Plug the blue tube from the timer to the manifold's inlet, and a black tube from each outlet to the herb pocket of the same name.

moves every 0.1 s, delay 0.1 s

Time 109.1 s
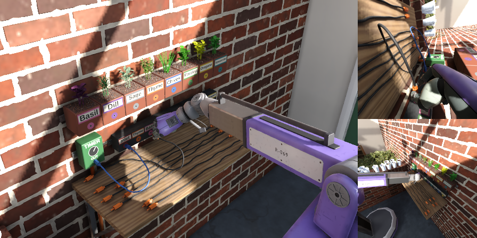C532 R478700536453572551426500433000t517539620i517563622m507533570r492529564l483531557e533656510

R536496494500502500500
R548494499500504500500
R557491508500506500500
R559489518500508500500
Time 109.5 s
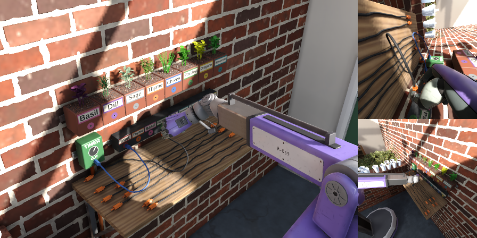C532 R490699534454572552425500434000t517539620i517563622m507533570r492529564l483531557e543655506

R559487527500510500500
R558487533500511499500
R555486537500511499500
R553485539500512500500
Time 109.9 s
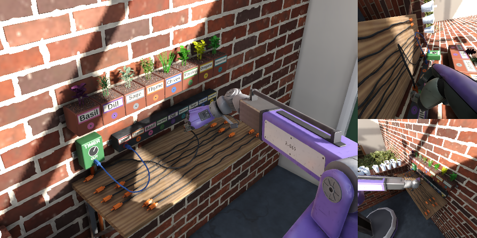C532 R513695543461572557417500444000t517539620i517563622m507533570r492529564l483531557e562652509

R552485541500512500500
R550485541501512500500
R549485542501512499500t501516493
R550485543501512499500
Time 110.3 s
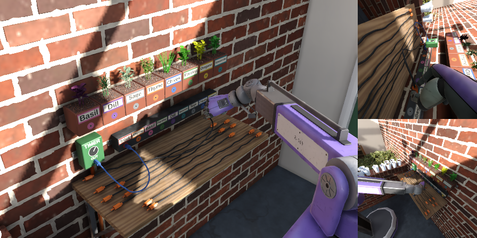C532 R533689559469572562410499457000t517539620i516563622m507533570r492529564l483531557e577647518

R549486543500511499500
R549486544500511500500
R548487544500510500500
R549488544501510500500
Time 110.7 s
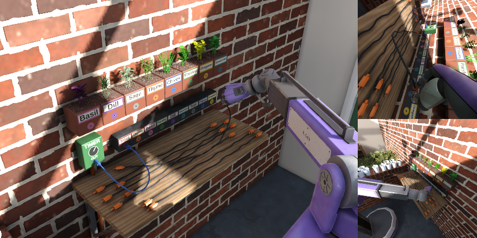C532 R552684576479572566404500470000t517539620i516563622m507533570r492529564l483531557e590643528

R549489544501509500500
R547489543501508500500
R542491539500506499500
R536494533500504499500
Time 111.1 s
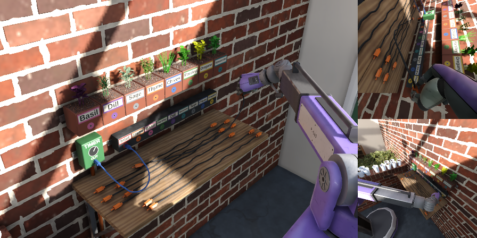C532 R569680591486572568402499481000t517539620i516563622m507533570r492529564l483531557e604640541

R530496528500503500500
R528497526501502500500
R523497522
R518498516
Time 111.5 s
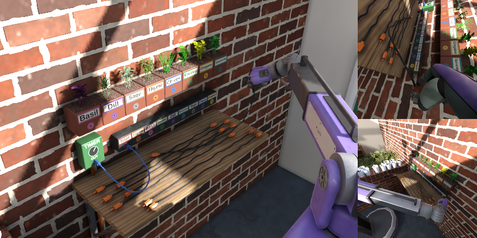C532 R584678605490572569401500486000t517539620i516563622m507533570r492529564l483531557e614638552

R509498508
hold
R500499500500501500500
R500499499
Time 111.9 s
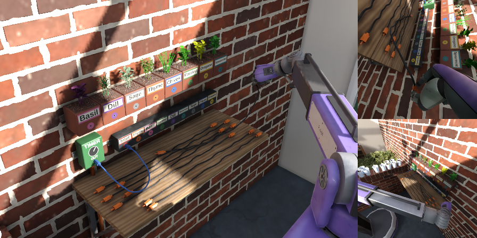C532 R589678610490572569401500486000t517539620i516563622m507533570r492529564l483531557e618638557

hold
hold
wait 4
R499499499t500516494
hold
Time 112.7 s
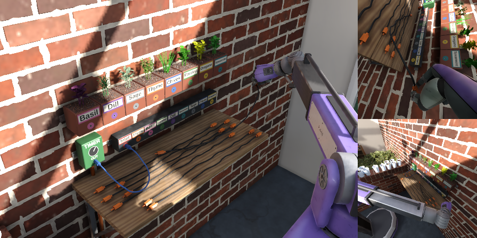C532 R589678610491572569401500487000t517539620i516563622m507533570r492529564l483531557e618638556

hold
hold
hold
R493498493
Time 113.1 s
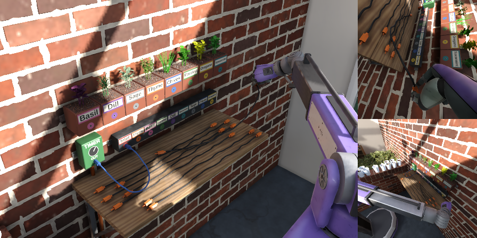C532 R589678610491572569401500487000t515539621i516563622m507533570r492529564l483531557e618638556

R486498487
R480496481t503516493
R478491479500499500500
R479478476500498500500
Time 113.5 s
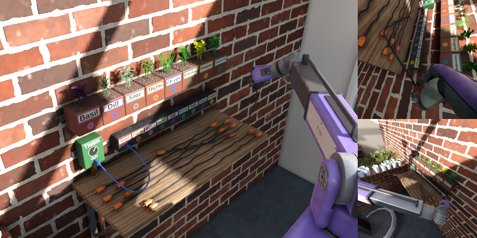C532 R585678606491572569401500487000t515539621i516563622m507533570r492529564l483531557e614638553

R480465471500496500500
R479459461500493500500
R476461453500491500500
R469470448500490500500
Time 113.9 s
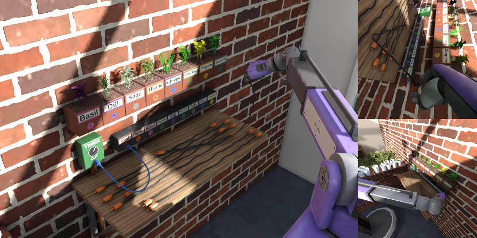C532 R576667595488572569402500482000t516539621i516562622m507533570r492529564l483531557e608628543

R461480447500490500500
R454491448500491501500
R451498450500491501500
R449503452500492501500
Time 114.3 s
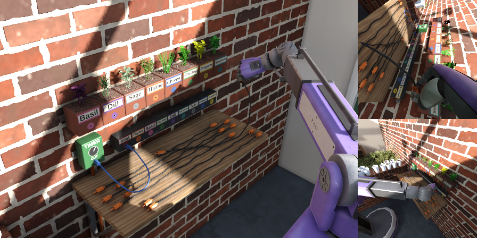C532 R562658575479571567405500470000t516539621i516562622m507533570r492529564l483531557e598621527

R448506454500493500500
R446509455500493500500
R445511456500493500500
R446513457500493501500
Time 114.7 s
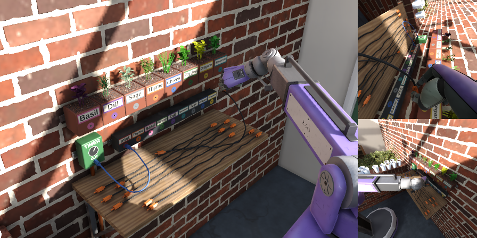C532 R544660560474571565407500463000t516539621i516562622m507533570r492529564l483531557e583623513

R447516459500493501500
R448521460500492501500
R449527462500491500500
R451534466500490500500
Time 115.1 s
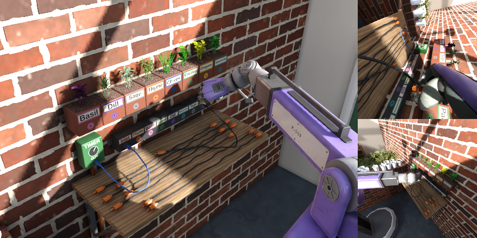C532 R521667542467571563412500453000t516539621i516562622m507533570r492529564l483531557e567629502

R454541471499490500500
R456547478500489501500
R456549486500489501500
R455548496500490501500
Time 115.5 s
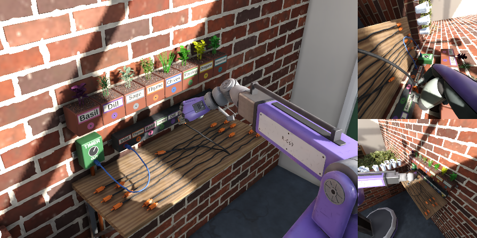C532 R502682530459571558418501442000t516539621i516562622m507533570r492529564l483531557e553641496

R457542505500491500500
R464529512500494500500
R472516516500496500500
R480506516
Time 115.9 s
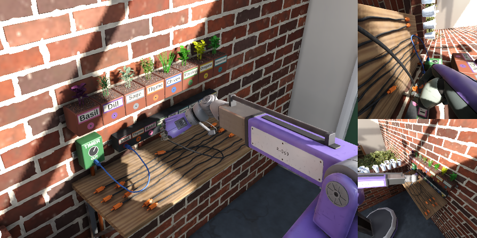C532 R485698530453570553426501433000t516539621i517562622m507533570r492529564l483531557e539655503

R486502513
R493499508
R498499503t503517492
hold
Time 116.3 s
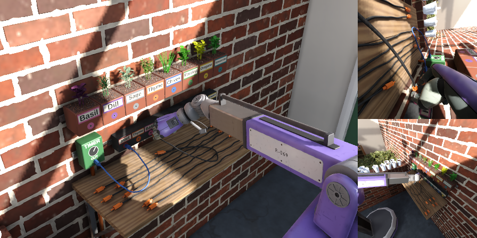C532 R478700536452571552427501432000t516539621i516562622m507533570r492529564l483531557e533657509

hold
hold
hold
hold
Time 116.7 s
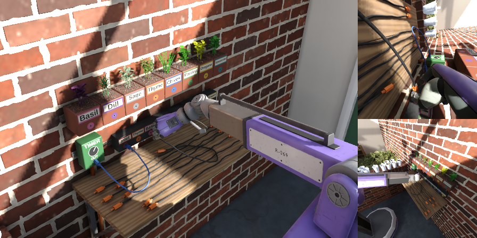C532 R478700536452570552427501432000t516540621i516563622m507533570r492529564l483531557e533657509

hold
hold
R502499500
hold
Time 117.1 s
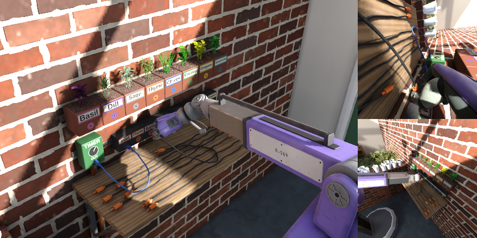C532 R478700536452570552427501432000t516540621i516563622m507533570r492529564l483531557e533657509

hold
hold
hold
hold
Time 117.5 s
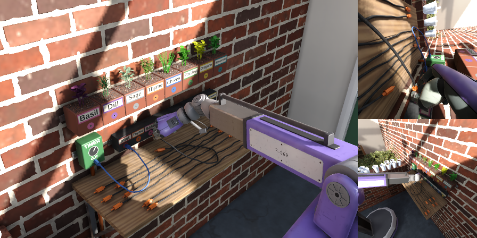C532 R479700536452570552427501432000t516540621i516563622m507533570r492529564l483531557e533657509

hold
hold
hold
hold
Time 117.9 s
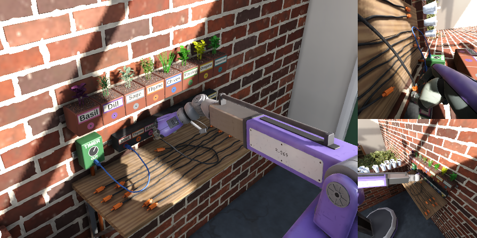C532 R479700536452570552427501432000t516540621i516563622m507533570r492529564l483531557e533657509

hold
hold
hold
hold
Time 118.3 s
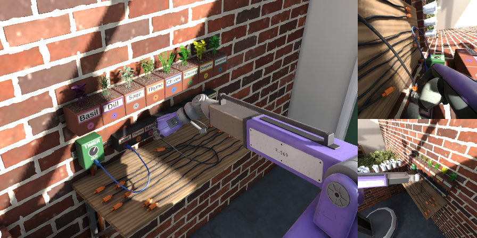C532 R479700536452570552427501432000t516540621i516563622m507533570r492529564l483531557e533657509

hold
hold
hold
hold
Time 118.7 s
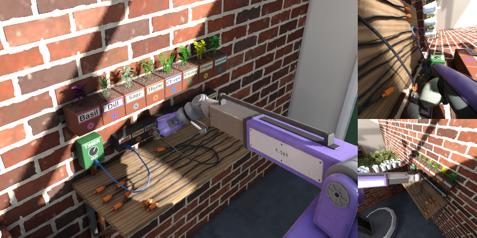C532 R479700536452570552427501432000t516540621i516563622m507533570r492529564l483531557e533657509

hold
hold
hold
hold
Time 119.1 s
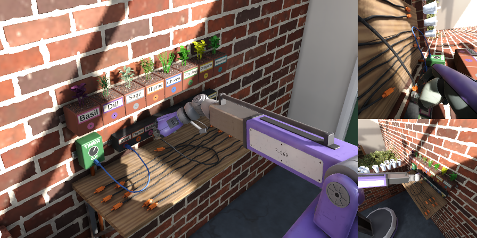C532 R479700536452570552427501432000t516540621i516563622m507533570r492529564l483531557e533657509

hold
hold
hold
hold
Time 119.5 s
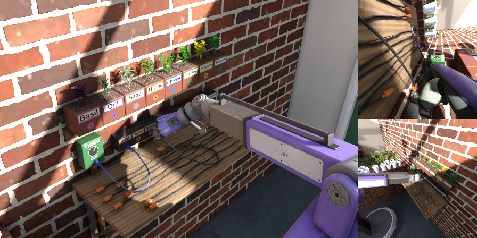C532 R479700536452570552427501432000t516540621i516563622m507533570r492529564l483531557e533657509

hold
hold
hold
hold
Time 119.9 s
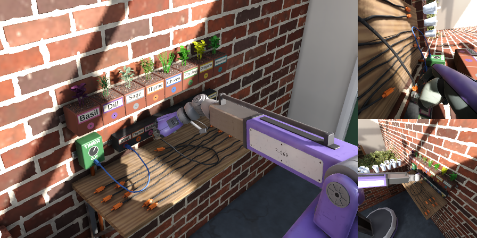C532 R479700536452570552427501432000t516540621i516563622m507533570r492529564l483531557e533657509

hold
hold
hold
hold
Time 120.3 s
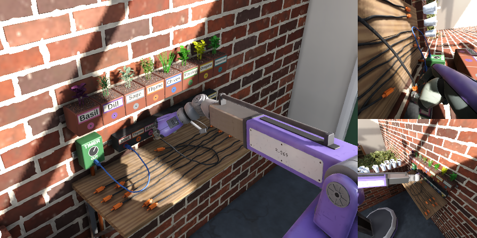C532 R479700536452570552427501432000t516540621i516563622m507533570r492529564l483531557e533657509

hold
hold
hold
hold
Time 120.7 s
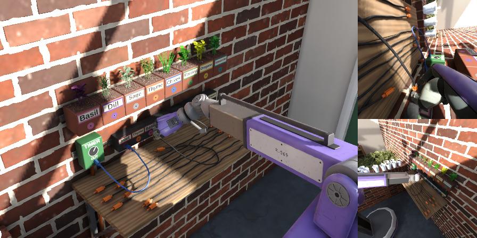C532 R479700536452570552427501432000t516540621i516563622m507533570r492529564l483531557e533657509

hold
hold
R500498502
R499497504500500501500
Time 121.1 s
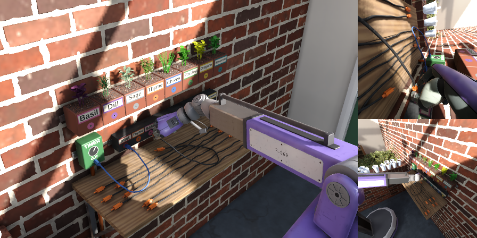C532 R479700536452570552427501432000t516540621i516563622m507533570r492529564l483531557e533657509

R497497505
R497498504
R496499504
R497500504
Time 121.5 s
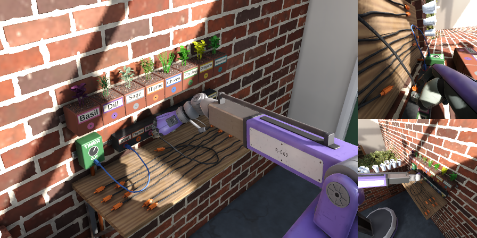C532 R478700538451570552427500432000t516540621i516563622m507533570r492529564l483531557e532657511

R497500504t504516492
R498500504501500501500
R498500503505500505500
R500501502510500509500
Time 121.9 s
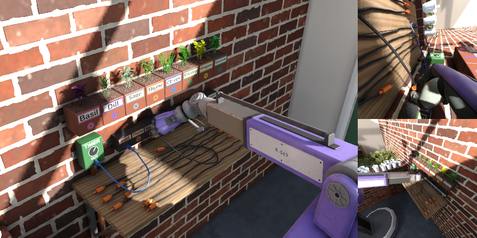C532 R476700539451570552427500432000t518540621i517563622m507533570r492529564l483531557e531657512

R501502501513501512500
R501502501514501513500t500515494
R501501501510501509500
hold
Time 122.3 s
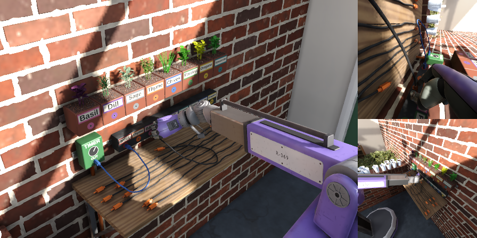C532 R476700539443555561427500432000t519540620i517563622m507533570r492529564l483531557e535663508

hold
hold
hold
hold
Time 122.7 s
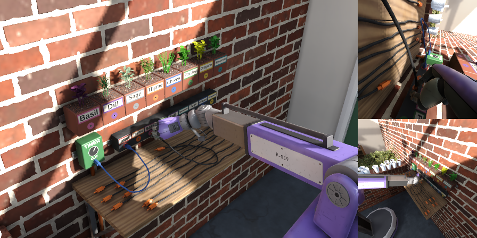C532 R476700539441550564427500432000t518540621i517563622m507533570r492529564l483531557e536665506

hold
hold
hold
Rt499516493
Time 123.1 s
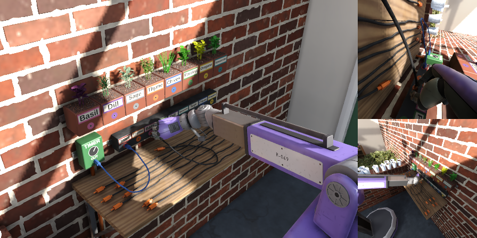C532 R476700539441550563427500432000t518540621i517563622m507533570r492529564l483531557e536665506

hold
hold
hold
hold
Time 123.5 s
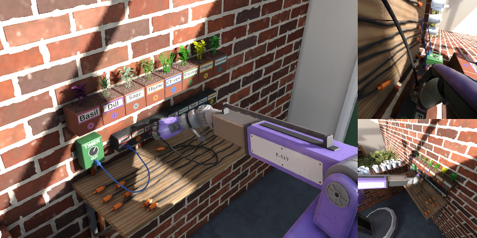C532 R476700539441550564427500432000t518540621i517563622m507533570r492529564l483531557e536665506

hold
hold
hold
R500500503501499501500
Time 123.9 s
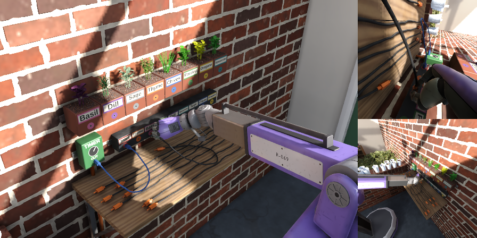C532 R476700539441550564427500432000t518540621i517563622m507533570r492529564l483531557e536665506

R500501504502497502500t501528484i505466485m500500501l501500502
R499501505501495502500t505541469i510451469
R498500507501492501500t506542467i510450467l501500501
R497499509500491500500t506542468i511449466m500500499
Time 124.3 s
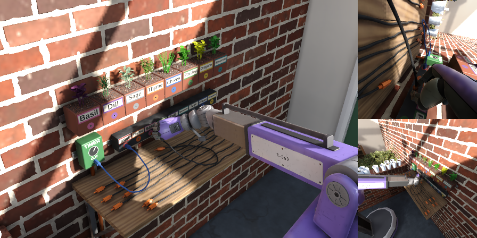C532 R476700539438549562429500429000t517541620i517563622m507533571r492529564l483531557e537666508

R497499510500491500500t505538472i512447465
R497499509500492501500t504535474i512445463
R496500509500493501500
R495500509t503533476i513443463
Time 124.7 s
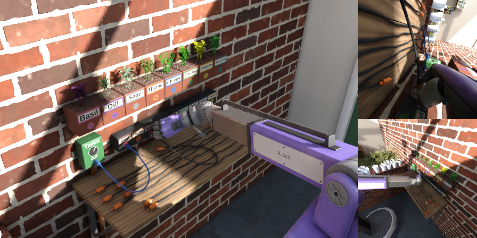C532 R476700541432549555437500422000t518546618i515567623m507533570r492529564l483531557e537666516

R494501509t506536469i512445467
R493501510
R493501510
R493501509t503533472
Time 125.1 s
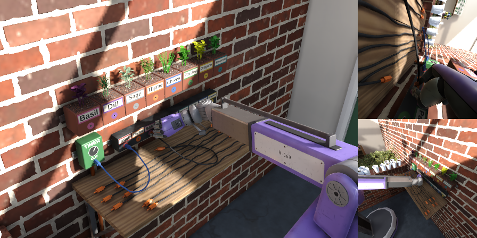C532 R476700542429548551442500419000t521549616i515570622m507533570r492529564l483531557e537667519

Rt501531475
hold
hold
hold
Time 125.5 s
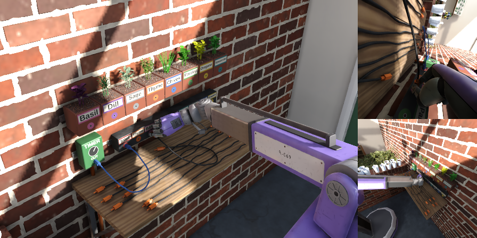C532 R475700543429548551442500419000t524552614i514572623m507533570r492529564l483531557e536667520

R497501500
R499501496t499523483i509452480
R499501496t499509495i502483497r500500499l500501500
Rt500501499i500501500r500500501l500500501
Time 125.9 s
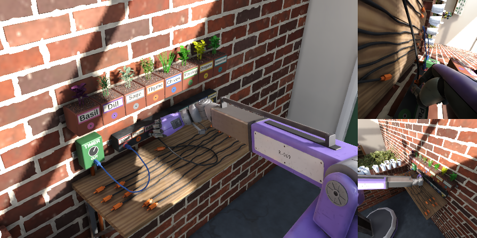C532 R476700543429548551442500419000t524552615i515571623m507533570r492529564l483531557e536667519

Rt500502498i500503500r499500500l500500501
Rt500502498i500503500r500500499l500499500
Rt500501499r500500499
Rt499500499i500501500m500500501r501500500l501500501
